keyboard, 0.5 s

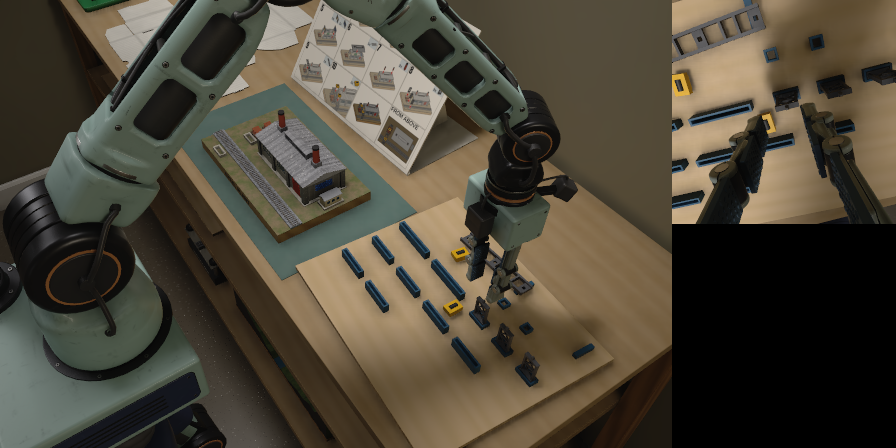R 205 759 596, -1 100 0, 48 1 -88, 35. Base. Camera 871, -2 73 68, 100 2 0

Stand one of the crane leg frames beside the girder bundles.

> d2 f13 s2
